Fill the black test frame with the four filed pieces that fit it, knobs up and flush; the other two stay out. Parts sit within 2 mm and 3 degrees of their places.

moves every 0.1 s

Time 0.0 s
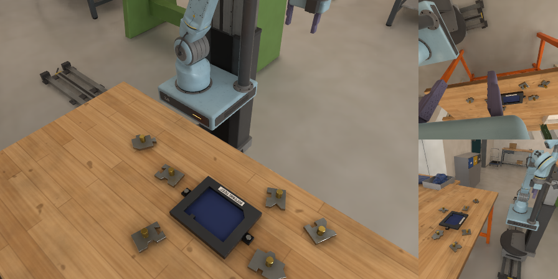C545 R572608465500600500574499432072e509567515

hold
B500504500
B500513500
B500526500
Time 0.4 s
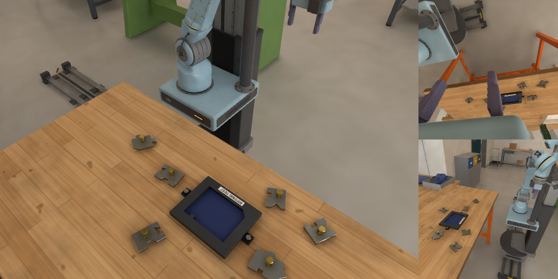C545 R575608462501600499574499432072e511567514

B500539500
B500549500
B500556500
B500559501
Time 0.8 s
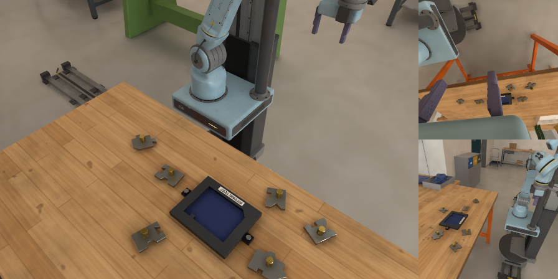C545 R591608448500600500574499432072e525567500

B500561501
B500559500
B500554500
B500546500
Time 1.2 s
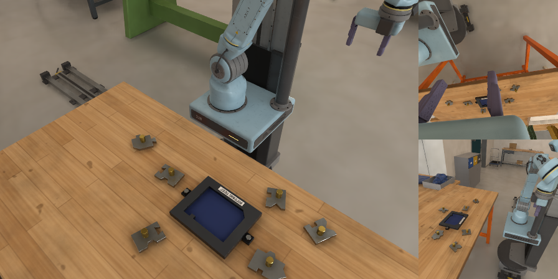C545 R610608431500600500574500432072e545567483

B500535500
B500524500
B500510500
hold
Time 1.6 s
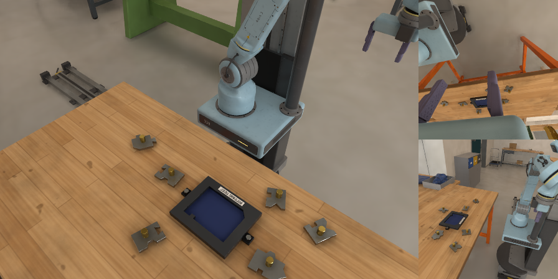C545 R616608425500600500574500432072e553567476

hold
hold
hold
hold
R497502497
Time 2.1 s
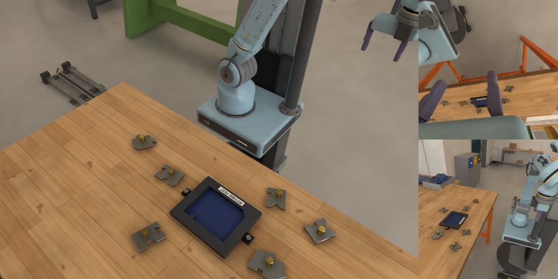C545 R616608426500600500574499432072e552567476

R493505494
R484512485
R475519477
R468525471
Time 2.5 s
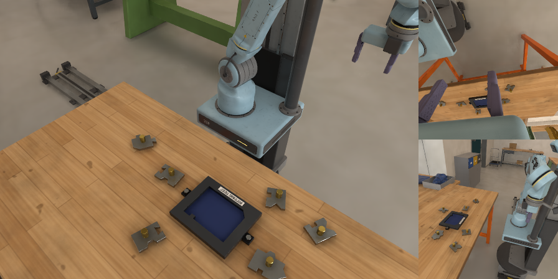C545 R607614418500600500574499432072e550566475

R465527468
R464527467
R463527467
R464527467
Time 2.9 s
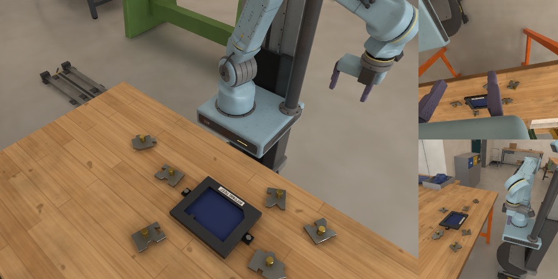C545 R593624407501600500574499432072e545566472

R464528467500500500462
R464528467
R464527467
R464527467
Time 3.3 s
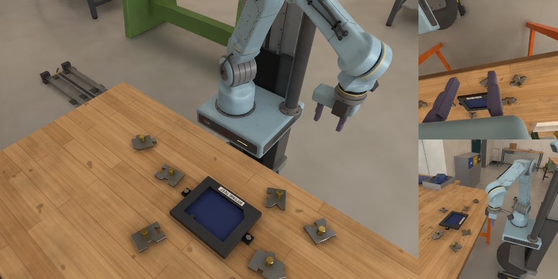C545 R575638391501600500574499433042e542568465

R465527468
R464527468
R465527468
R464527467
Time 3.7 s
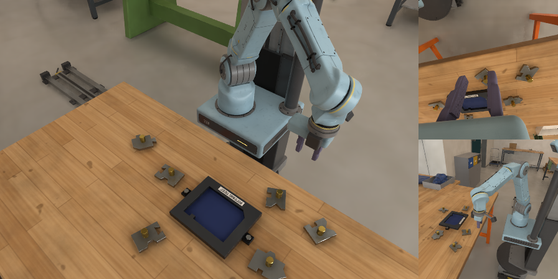C545 R561648380500600500574500433034e539573454

R465527467500500500500
R467525470
R471522474
R480515482
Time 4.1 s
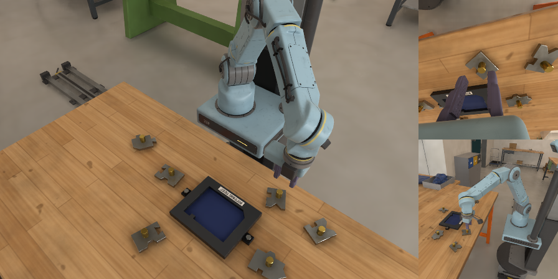C545 R545660366500600500574500433034e535580442

R490508490
R496503497
hold
hold
hold
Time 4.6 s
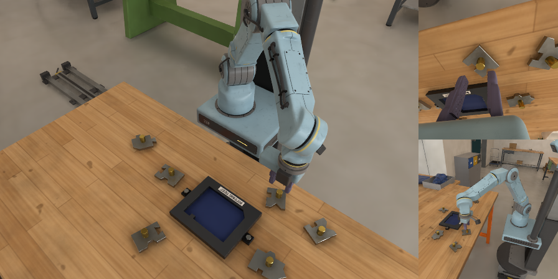C545 R543661365500600500574500433034e534581440

R501504500
R502509501
R502512501
R501512502
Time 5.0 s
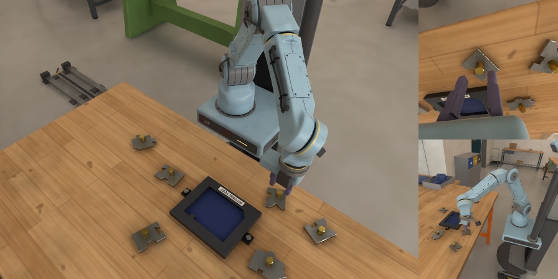C545 R544665365500600500574500433034e534582439

R499513501
R498514502
R498512502
R498509502500500500466
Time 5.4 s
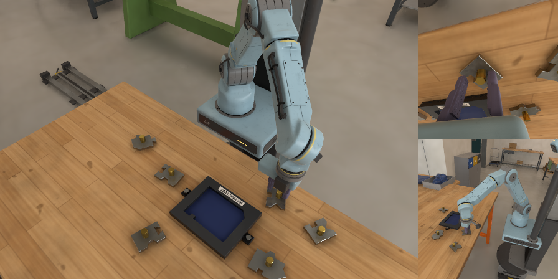C545 R543670366500600500574500433034e534583438

R498505501
R499502500
hold
R500500500
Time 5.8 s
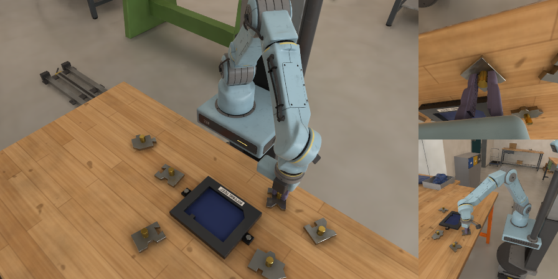C545 R543671366500600500574500433016e534583438

hold
hold
hold
hold
R500496500
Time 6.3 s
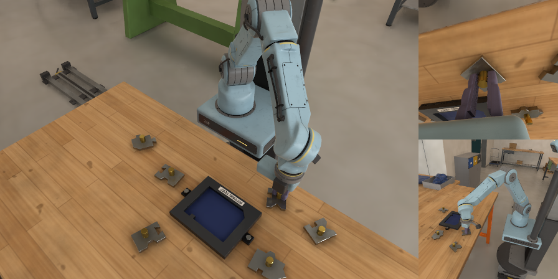C545 R543671366500600500574500433015e534583438

R500491500
R498480499500502500500
R495473497500507500500
R489471492500516500500
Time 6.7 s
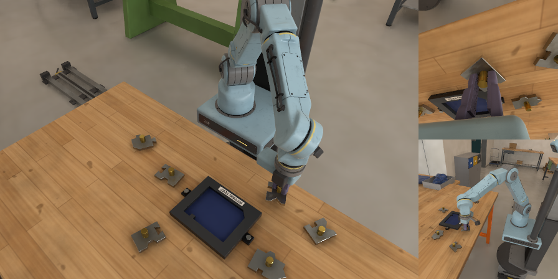C545 R542664365500600500571500429015e534581440

R483476488500525500500
R478485484500531501500
R476494484501534500500
R475499484500536500500
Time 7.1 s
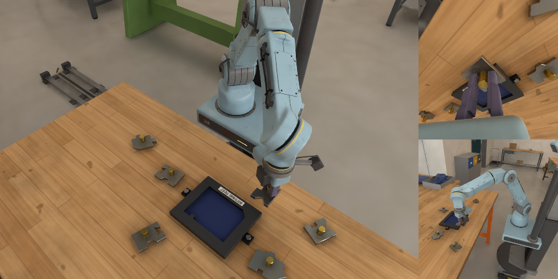C545 R531657359500600501528500404015e533583438

R474500484500536500500
R474500484500535500500
R474500484500535500500
R475499486500535500500
